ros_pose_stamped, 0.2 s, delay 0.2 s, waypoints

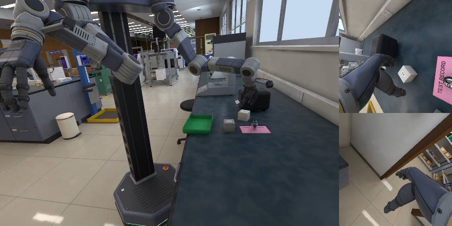R 400 -380 341, 0 0 -100, 88 -47 0, 96, tips 15 -12 123, 21 106 124, 4 106 125, -13 107 122, -28 104 102. L 401 487 102, -34 -10 -93, 7 -99 8, 84, tips 15 3 124, 24 -96 125, 6 -96 125, -10 -40 66, -21 -39 59. Camera 908 -315 417, -80 48 -36, 54 83 -10
right_pose: {position: {x: 0.3997, y: -0.3803, z: 0.3406}, orientation: {x: 0.857, y: 0.515, z: -0.001, w: 0.002}}
right_gripper: {position: 0.0960}
right_thumb: {thumb_x: 0.0150, thumb_y: -0.0120, thumb_z: 0.1231}
right_index: {index_x: 0.0211, index_y: 0.1056, index_z: 0.1242}
right_middle: {middle_x: 0.0040, middle_y: 0.1063, middle_z: 0.1253}
right_ring: {ring_x: -0.0125, ring_y: 0.1067, ring_z: 0.1216}
right_little: {little_x: -0.0281, little_y: 0.1044, little_z: 0.1022}
left_pose: {position: {x: 0.4011, y: 0.4867, z: 0.1016}, orientation: {x: 0.983, y: 0.027, z: -0.174, w: 0.048}}
left_gripper: {position: 0.0843}
left_thumb: {thumb_x: 0.0151, thumb_y: 0.0030, thumb_z: 0.1242}
left_index: {index_x: 0.0239, index_y: -0.0964, index_z: 0.1252}
left_middle: {middle_x: 0.0065, middle_y: -0.0963, middle_z: 0.1250}
left_ring: {ring_x: -0.0098, ring_y: -0.0404, ring_z: 0.0661}
left_little: {little_x: -0.0211, little_y: -0.0394, little_z: 0.0593}

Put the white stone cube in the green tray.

right_pose: {position: {x: 0.3992, y: -0.3808, z: 0.3401}, orientation: {x: 0.856, y: 0.518, z: 0.001, w: 0.002}}
left_pose: {position: {x: 0.3896, y: 0.4946, z: 0.0915}, orientation: {x: 0.968, y: 0.110, z: -0.224, w: 0.029}}
left_gripper: {position: 0.0844}
left_thumb: {thumb_x: 0.0153, thumb_y: 0.0030, thumb_z: 0.1240}
left_index: {index_x: 0.0238, index_y: -0.0961, index_z: 0.1251}
left_middle: {middle_x: 0.0064, middle_y: -0.0965, middle_z: 0.1250}
left_ring: {ring_x: -0.0099, ring_y: -0.0403, ring_z: 0.0653}
left_little: {little_x: -0.0215, little_y: -0.0394, little_z: 0.0580}
